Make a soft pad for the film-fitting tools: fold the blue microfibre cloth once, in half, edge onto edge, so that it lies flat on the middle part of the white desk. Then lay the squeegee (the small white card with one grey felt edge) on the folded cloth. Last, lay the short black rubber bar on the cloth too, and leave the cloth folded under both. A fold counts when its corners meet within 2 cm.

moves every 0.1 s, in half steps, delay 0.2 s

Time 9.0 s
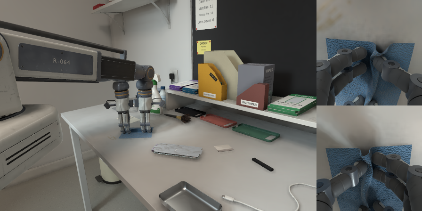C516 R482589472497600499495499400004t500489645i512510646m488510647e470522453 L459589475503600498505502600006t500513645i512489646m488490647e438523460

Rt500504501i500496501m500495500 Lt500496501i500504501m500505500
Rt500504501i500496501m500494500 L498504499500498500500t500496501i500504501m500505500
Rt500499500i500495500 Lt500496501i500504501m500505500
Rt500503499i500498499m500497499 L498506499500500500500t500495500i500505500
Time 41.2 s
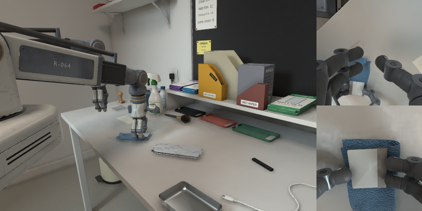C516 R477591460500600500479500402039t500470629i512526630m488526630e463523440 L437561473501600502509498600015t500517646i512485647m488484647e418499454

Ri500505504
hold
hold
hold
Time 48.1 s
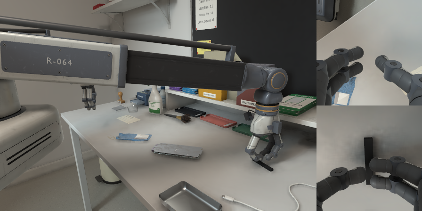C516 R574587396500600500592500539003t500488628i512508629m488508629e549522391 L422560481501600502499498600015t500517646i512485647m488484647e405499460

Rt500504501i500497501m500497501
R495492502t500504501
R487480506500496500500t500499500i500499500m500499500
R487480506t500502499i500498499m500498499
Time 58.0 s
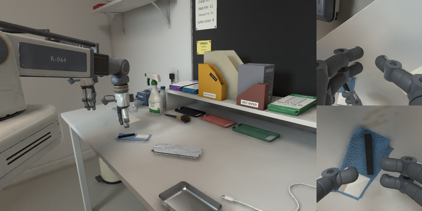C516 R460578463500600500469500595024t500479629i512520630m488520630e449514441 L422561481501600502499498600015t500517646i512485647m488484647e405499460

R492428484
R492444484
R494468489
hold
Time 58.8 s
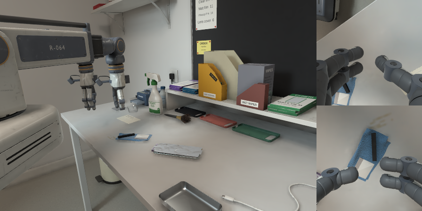C516 R458560459500600500469500595024t500479629i512520630m488520630e447498437 L422561481501600502499498600015t500517646i512485647m488484647e405499460

Lt500497500i500500501
Lt500483500i500501504m500502503
Lt500463496i500502507m500504507
Lt500450487i500501508m500504508
Lt500457482i500507504m500506505
Lt500473485i500506501m500506501
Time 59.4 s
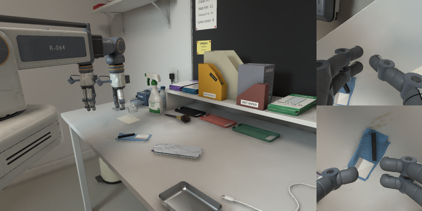C516 R459560459500600500469500595024t500479629i512520630m488520630e447498437 L422561481501600502499498600001t500503647i512484651m488484650e405499460

Li500508500m500508500
Lt500488492i500506499m500508498
Lt500492493i500520490m500516492
Lt500507500i500517476m500516476
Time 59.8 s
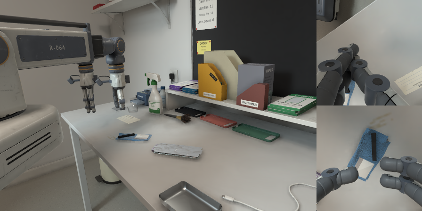C516 R459560459500600500469500595024t500479629i512520630m488520630e447498437 L422561481501600502499498600000t500479644i512477657m488477657e405499460

Lt500517501i500512459m500512459
Lt500516500i500505461m500506461
Lt500521505i500502472m500503468
Lt500521509i500503479m500500483
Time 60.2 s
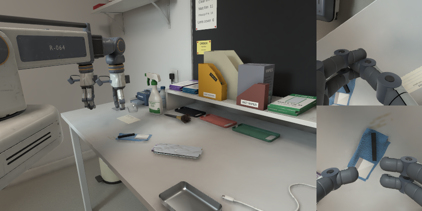C516 R459560459500600500469500595024t500479629i512520630m488520630e447498437 L422561481501600502499498600000t500480638i512489634m488489634e405499460

Li500502485m500501488
Li500502486
Rt500503502i500499502m500499502 Lt500524518i500502487m500501490
Rt500517508i500497511m500497511 Lt500522517i500502488
Rt500535510i500492520m500492520 Lt500522517i500502488
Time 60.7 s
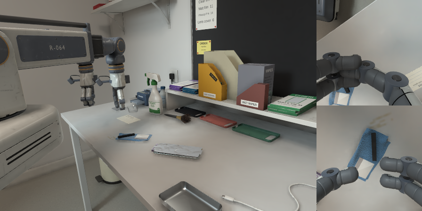C516 R459560459500600500469500595024t500479629i512520630m488520630e447498437 L422561481501600502499498600000t500476625i512484622m488484622e405499460

Rt500549503i500492521m500492522 Lm500501491
Rt500548492i500490514m500490514 Lt500523518i500501489m500501492
Lt500524519m500500492
Lt500525519i500500489m500500492
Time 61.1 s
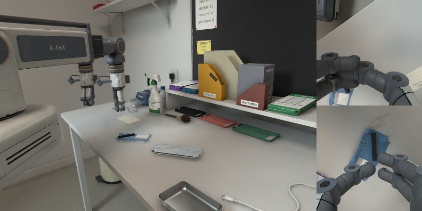C516 R459560459500600500469500595000t500507641i512518650m488518650e447498437 L422561481501600502499498600000t500475623i512483621m488483621e405499460

Rt500512492i500493499m500493499 Lm500499492
Rt500508494i500477489m500482491 Li500499489
Rt500492501i500483474m500483475 Li500499490m500499493
Rt500482501i500485458m500488458 Lt500526520m500499493
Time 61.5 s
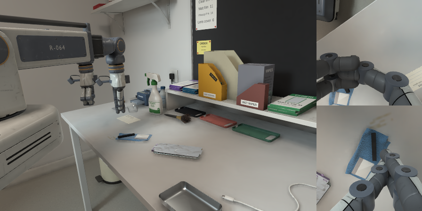C516 R459560459500600500469500595000t500521643i512523657m488523657e447498437 L422561481501600502499498600000t500475622i512482620m488482620e405499460

Rt500481502i500496458m500494460 Li500499490
Rt500483503i500501471m500499472
Rt500482508i500502485m500497480 Lm500499493
Rt500480512i500499489m500498486
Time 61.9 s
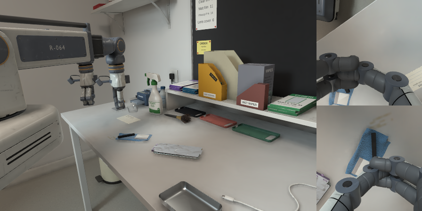C516 R459560459500600500469500595000t500523634i512510628m488512629e447498437 L422561481501600502499498600000t500475621i512482620m488482620e405499460

Rt500480513i500499490m500498487 Lt500526521
R512504503497506503500t500474518i500500491 L512502496
R537514511489516506500 L537510489500502496500
R556520516483524510500t500478518m500498489 L559520483499504493500i500499490m500499492
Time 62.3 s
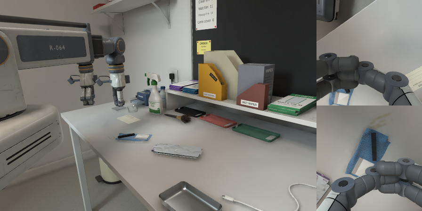C516 R459560459500600500469500595000t500526624i512515621m488516621e447498437 L423561481501600502499498600000t500474621i512482620m488482620e405499460

R564524517482528512500i500500492 L573526480499506493500
R564524517482528512500t500472521m500499489 L582526479499506491500
R564524517482528512500t500474520i500501492m500499489 L584526478499506491500
R560528516482528512500t500471521 L577534480499506491500
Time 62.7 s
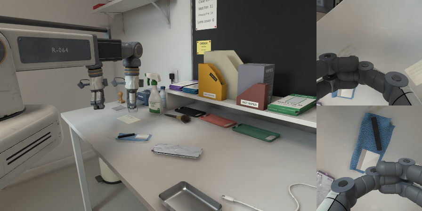C516 R471565463491599488487510599000t500526623i512515620m488517621e461502447 L436566477505600501502499600000t500474621i512481620m488481620e414502459

R554536515482528512500t500475519m500500489 L570542481499504491500i500499490
R539544511483528510500t500474519i500501492 L555544486499504491500
R520550504484526508500t500471521 L536544491499504493500
R506540500489518506500t500470522m500500489 L519530495t500526522
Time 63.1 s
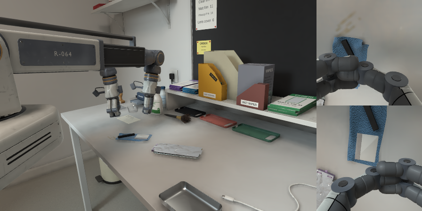C516 R483573466478595478506523597000t500526623i512516620m488517621e480510458 L453574473511599500506500600000t500474621i512481619m488481620e426509457

R500516500494508504500t500473519 L508512497
R498500499t500470521i500501492
Rt500473520m500501489 Li500501489
Rt500476520 Lt500526522
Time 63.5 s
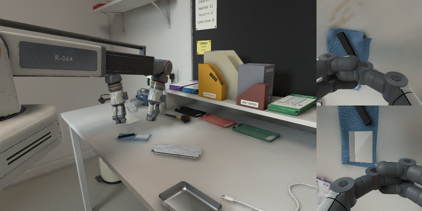C516 R485580466471592474515531594000t500526622i512516620m488517620e487519462 L457580473514599499507500600000t500474621i512481619m488481619e430516456

Rt500470522
Rt500473520 Lt500524520i500499493m500498493
Rt500469523i500501493 Lt500534525i500495503m500496501
Rt500473521 Lt500555531i500479520m500480519
Rt500475521 Lt500585532i500454528m500454528
Rt500471522 Lt500599519i500441521m500442522
Rt500475520 Li500457508m500459509
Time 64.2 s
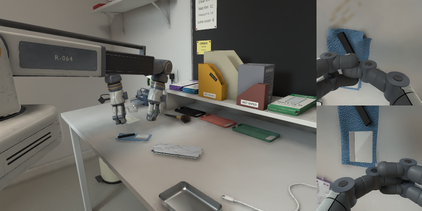C516 R485580467471592474515531594000t500527622i512516619m488518620e487519462 L457580473514599499507500600000t500487635i512476631m488477630e430516456

Rt500473521i500501493m500501489 Lt500534490i500481499m500484500
Lt500512495m500495499
Rt500469523m500499489 Li500501500
Rt500474519i500502493m500501493 Lt500500501m500499499
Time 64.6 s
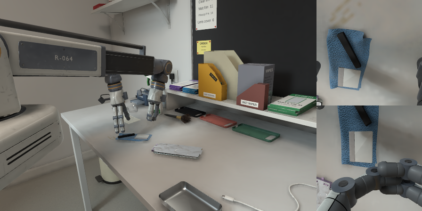C516 R485580467471592474515531594000t500527622i512517619m488518620e487519462 L457580473514599499507500600126t500576646i512423646m488426647e430516456

Rt500465525i500504501m500505502 Li500501500
Rt500442531i500521520m500522520 Li500501500m500501500
Rt500412530i500547528m500547527
Rt500402520i500561523m500560522 Lt500499500
Ri500546509m500545508 Lm500501500
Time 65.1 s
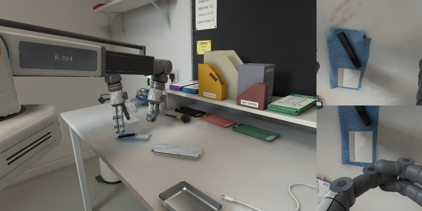C516 R485580467471592474515531594000t500518632i512517629m488521630e487519462 L457580473514599499507500600126t500577646i512425647m488425646e430516456

Rt500466490i500519499
Rt500487495i500506499 Li500501500m500501500
Rt500495498m500500499
R498496495t500499500i500502500m500499500 L498498495
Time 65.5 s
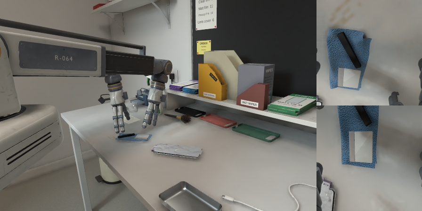C516 R485580467471592474515531594126t500425646i512573647m488576647e487519462 L457580473514599499507500600126t500576646i512425647m488426646e430516456

R491496475507500499500i500499500 L495498476498502499500
R484494455514500497500t500502500 L493496454494504498500
R480492442516500498500m500499500 L492496441495504496500
R480492442516500498500 L492498439494502498500
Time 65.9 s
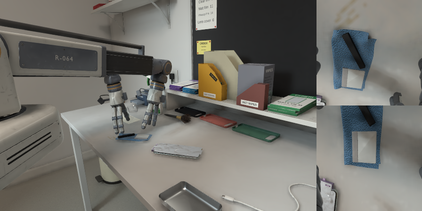C516 R484580463471593477515528595126t500423646i512575647m488576646e487519460 L457580469514599498508501600126t500576646i512426647m488426646e430516455

R482498448514500497500 L492504441493502497500
R484504455512500496500i500499500 L493510448493502497500
R489516469510500497500t500501500m500499500 L494518467496502498500
R492522482507500499500 L497524486498502499500
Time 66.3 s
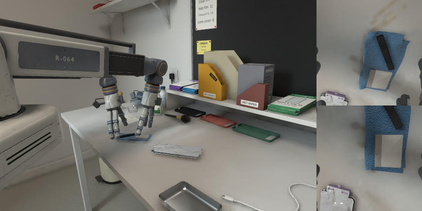C516 R480580452473596488516516597126t500424645i512575646m488575646e481516442 L456581456516598493510506599126t500576646i512426647m488426646e426516446

R497516492 L499516497
hold
L498498499
hold
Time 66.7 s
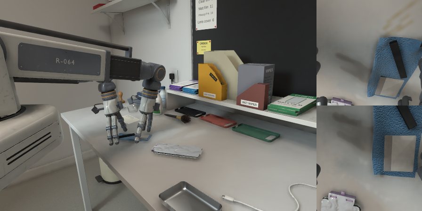C516 R479584449474596492516512598126t500425645i512574647m488573646e478519435 L455585453517598491511507599126t500576646i512426647m488426646e425520443

hold
R497502497 L498504499
R498508495 L499510497
R498510495 L499512497
R499510497 L499510497
L498506499
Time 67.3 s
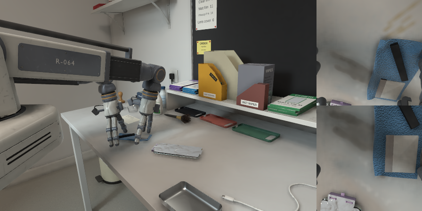C516 R479585448474596492516512598126t500425645i512574647m488573646e478520435 L455587453517598491511507599126t500576646i512426647m488426646e425521443

hold
R498498499 Lt500499500
Rm500501500
Lt500499499
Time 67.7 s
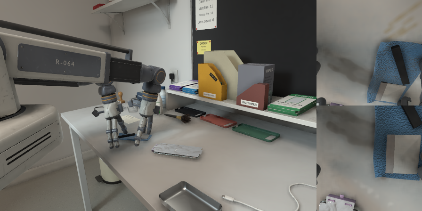C516 R479586448474596492516512598126t500425645i512574647m488574646e478521435 L455588453517598492511507599126t500576646i512426647m488426646e425522443

R498500499 L498502499t500498500
L498504499
Rm500499501 L496502498
L494502498
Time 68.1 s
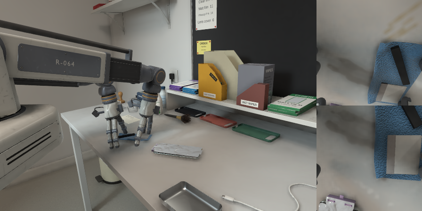C516 R479586448474596493516512598126t500425645i512574647m488575646e478521435 L455588453517598492511506599126t500576645i512426647m488426646e425523443

R500500500 L492502499
L490500498
L492500499t500497501
R498500499m500498500
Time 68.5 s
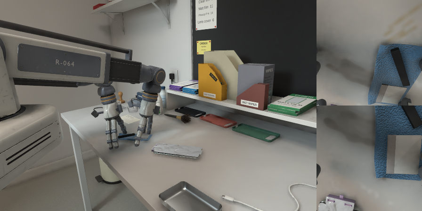C516 R479586448475596493516511598126t500425645i512574647m488575647e478521434 L454588453517598492511506599126t500576645i512426647m488426646e425523443

Lt500497502
hold
Rm500498501
L494502500
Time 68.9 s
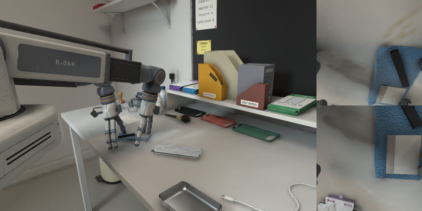C516 R479586448475596493516511598126t500425645i512574647m488575646e478521434 L454588453517598492511506599126t500575645i512426647m488426646e424523443

L492502499
L490502498
L489502500
Rm500497501
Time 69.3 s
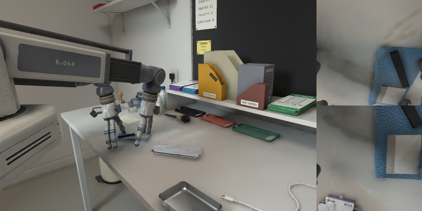C516 R479586448474596493516511598126t500425645i512574647m488575646e478522434 L453588453517598492512506599126t500575646i512426647m488426646e424523442

hold
hold
L494502500
L492502499
L489502500
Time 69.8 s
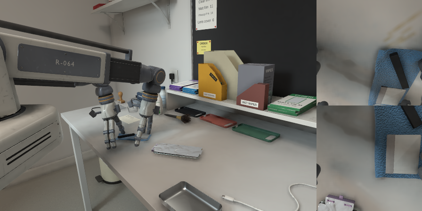C516 R479586448474596493516511598126t500425645i512574647m488574646e478522435 L453588453517598492512506599126t500575646i512426647m488426646e423523442

Rm500498501
L494502500
Lt500498500
hold
hold
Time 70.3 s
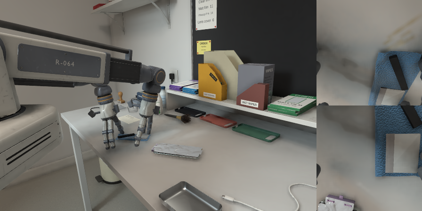C516 R479586448474596493516511598126t500425645i512574647m488574647e478522435 L451588453517598492512506599126t500575646i512426647m488426646e422523442

R500494500 L496500500
R498488499 L496496500
R498480499 L496488498t500498501
R498470499m500501500 L498478499
R499458497 L500458500t500500501
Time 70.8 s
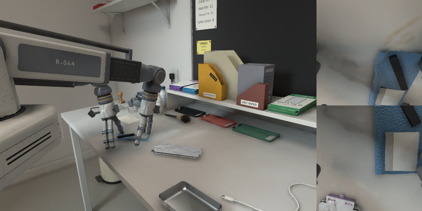C516 R479585448474596493516512598126t500425645i512574647m488573647e478521435 L451588453517598492511506599126t500575645i512426647m488426646e421523443

R499454497 L498444499t500501500
R498470499 L498460499
R498488499 Lt500501499
L498498499
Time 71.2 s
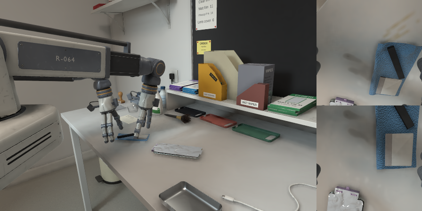C516 R479578448474596492516512598126t500425645i512574647m488574647e478515434 L451580453517598491511507599126t500574646i512426647m488426646e421516443

Lt500501500
R500492500501500498500 L498492499
R502466496504500491500 L493464501504498506500
R506438491506498481500 L483432504507498514500
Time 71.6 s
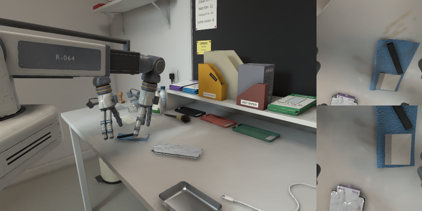C516 R479577448474596492516512598126t500425645i512574647m488574647e478514434 L451579453517598491511507599126t500575645i512426647m488426646e421515443

R520428482508498475500 L463420507508498516500
R535432473509498473500 L447424513508496516500
R538444470507500477500 L444438516507496514500
R534460475506500481500 L449456514506498513500
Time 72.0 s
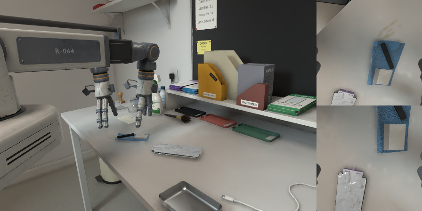C516 R483565446489599497516505599126t500425645i512574647m488574647e473504430 L445565455507600496509503600126t500575646i512426647m488426646e422505441

R519480484 L469476507
R507492494
R500498500501500498500
R498498499
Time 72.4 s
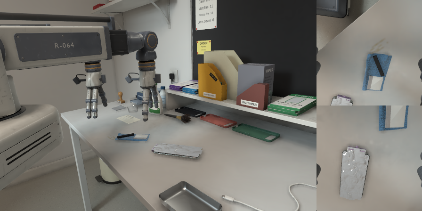C516 R489558441499600500516500599126t500425645i512574647m488574647e472497423 L437558457500600500507500600126t500575646i512426647m488426646e417496441

hold
L498498499
hold
hold
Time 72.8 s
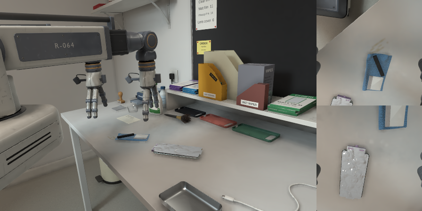C516 R489558441500600500516500599126t500425645i512574647m488574647e471496423 L437558457500600500507500600126t500575646i512426647m488426646e417496441

hold
hold
hold
hold
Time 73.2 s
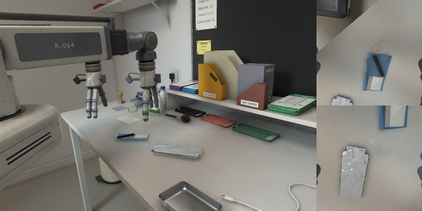C516 R489558441500600500516500599126t500425645i512574647m488574647e471496423 L437558458500600500507500600126t500575646i512426647m488426646e417496442

hold
hold
hold
hold
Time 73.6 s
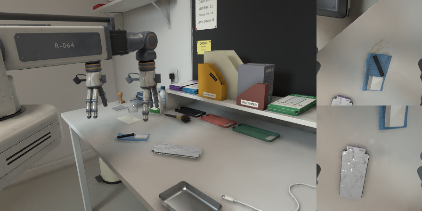C516 R489558441500600500516500599126t500425645i512574647m488574647e471497423 L437558458500600500507500600126t500575646i512426647m488426646e417496442

done
